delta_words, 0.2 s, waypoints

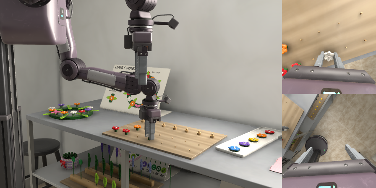R 0 104 807, 0 100 0, 9 0 -100, 110. L 41 403 1201, 0 100 0, 42 0 -91, 31. Base. Camera 434, 0 18 98, 100 -1 0

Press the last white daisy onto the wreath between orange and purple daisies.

R right 0 L left 1 up 17 away 2 close 6 B500500500
